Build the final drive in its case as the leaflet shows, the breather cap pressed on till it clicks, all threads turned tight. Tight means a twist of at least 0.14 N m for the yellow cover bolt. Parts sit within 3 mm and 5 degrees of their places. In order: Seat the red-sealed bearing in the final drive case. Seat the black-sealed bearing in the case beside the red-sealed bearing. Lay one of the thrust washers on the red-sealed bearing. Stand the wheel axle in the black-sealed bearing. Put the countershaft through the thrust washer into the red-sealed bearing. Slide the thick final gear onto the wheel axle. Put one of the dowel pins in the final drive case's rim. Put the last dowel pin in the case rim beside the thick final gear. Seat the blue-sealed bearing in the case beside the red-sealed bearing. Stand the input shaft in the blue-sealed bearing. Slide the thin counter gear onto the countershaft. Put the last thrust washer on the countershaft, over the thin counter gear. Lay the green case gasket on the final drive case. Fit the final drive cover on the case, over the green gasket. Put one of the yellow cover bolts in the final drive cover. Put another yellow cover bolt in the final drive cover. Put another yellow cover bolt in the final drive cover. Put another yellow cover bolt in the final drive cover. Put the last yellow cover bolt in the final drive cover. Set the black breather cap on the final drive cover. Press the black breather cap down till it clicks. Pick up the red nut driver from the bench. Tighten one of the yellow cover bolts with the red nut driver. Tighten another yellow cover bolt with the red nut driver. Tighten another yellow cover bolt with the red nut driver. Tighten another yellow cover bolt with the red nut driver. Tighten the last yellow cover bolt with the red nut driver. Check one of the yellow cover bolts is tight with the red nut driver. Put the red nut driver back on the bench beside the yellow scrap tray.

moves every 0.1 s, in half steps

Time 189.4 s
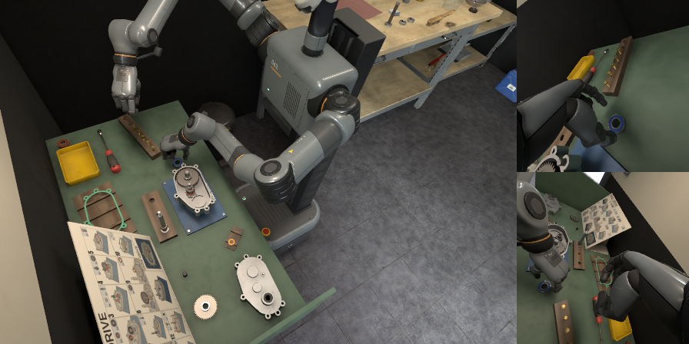C555 R421687431500600500493500400007t517530608i525563609m506544575r487540566e465615529 L450735423500600500600500495034t517489624i527419625m506456575r487459566e529661353

L500510498
L500522498
L500530500
L500532500
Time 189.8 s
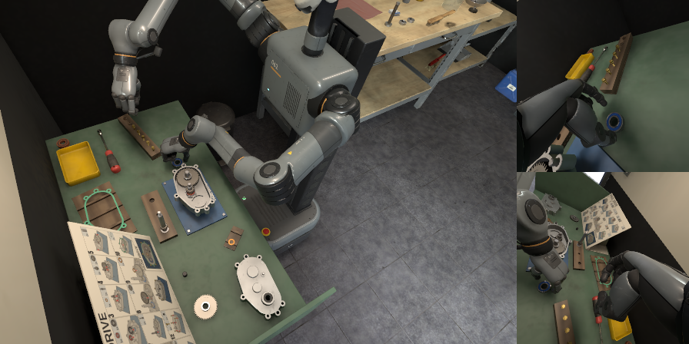C555 R421687431500600500493500400007t517530608i525563609m506544575r487540566e465615529 L450738423500600500600500495034t517489624i527419625m506456575r487459566e529664353

L502528500
L502522500e500508502
L500516500
L500512500500502500500
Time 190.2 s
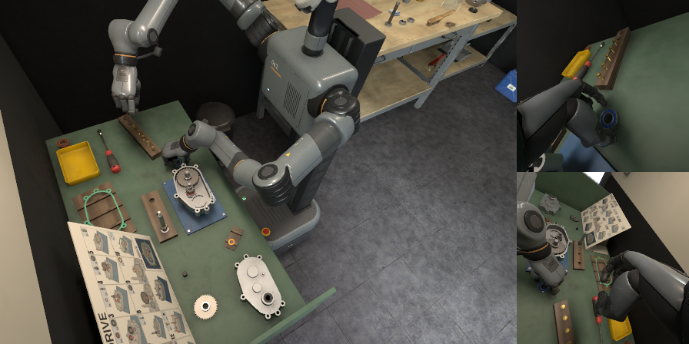C555 R421686431499600500493500400007t517530608i525563609m506544575r487540566e465615529 L450744423500600500600500495034t517489624i527419625m506456575r487459566e529666354

L500508500
L500504500
hold
Lt500497500i500503500
Lt500495500i500505500
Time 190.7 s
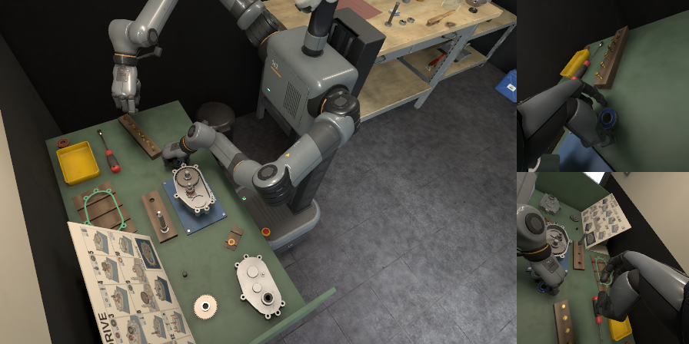C555 R421686431499600500493500400007t517530608i525563609m506544575r487540566e465615529 L450745423500600500600500494034t517488624i527419625m506456575r487459566e529667354

Lt500495500
Lt500496500i500505500
Lt500496500i500506500
Li500506500
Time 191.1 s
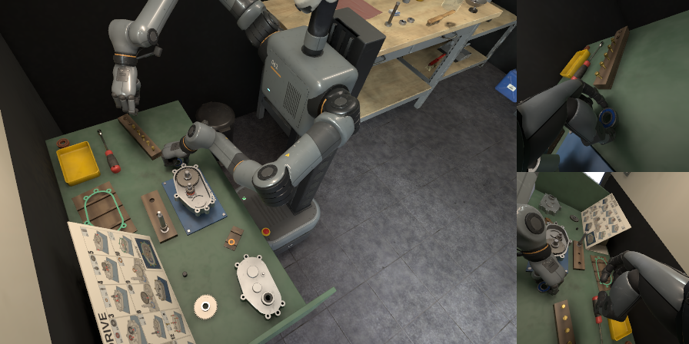C555 R421687431500600500493500400007t517530608i525563609m506544575r487540566e465615529 L450745423500600501600500494026t517483624i526425625m506456575r487459566e529667354

Lt500496500i500506500
Lt500500499i500502500
Lt500495499i499507498m500500499
Lt501490498i499511497m500500497r500500497
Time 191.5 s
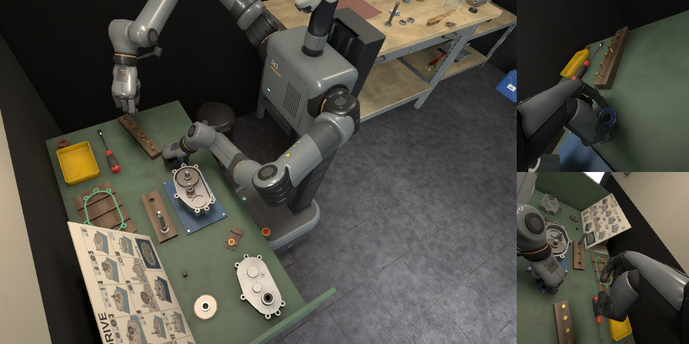C555 R421687431500600500493500400007t517530608i525563609m506544575r487540566e465615529 L450745423500600501600500494023t517482623i526428625m506456574r487459566e529667354

L502500500t501486498i499514497
L500494500i499512497m500500497r500500497
L500486500i499512497m500500497r500500497
L500474500i499513497m500500497r500500497
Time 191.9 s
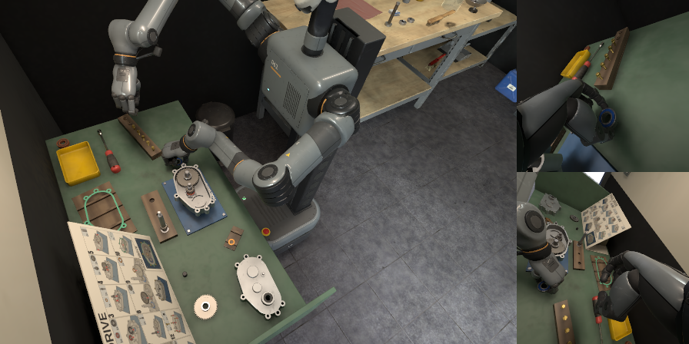C555 R421687431500600500493500400007t517530608i525563609m506544575r487540566e465615529 L450743423501600500600499494022t516481623i526429625m506456570r487459562e529666354

L500466500m500500497
L498462500t503486498m500500497r500500497
L500464500
L500478500m500500497r500499497
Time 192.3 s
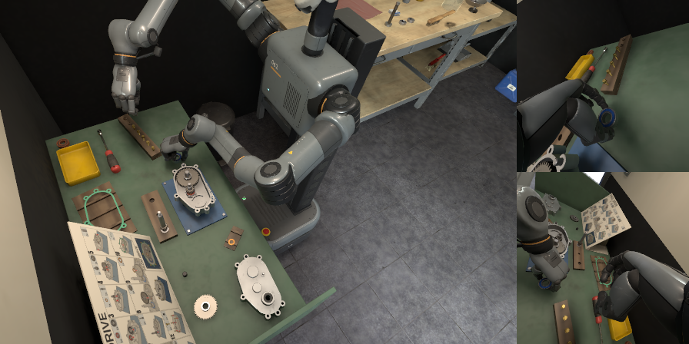C555 R421687431500600500493500400007t517530608i525563609m506544575r487540566e465615529 L450736423500600500600500494022t516481623i526429625m506456567r487459559e529662353

hold
hold
Lt502487498m500499498r500499499
L502498498
L504488494
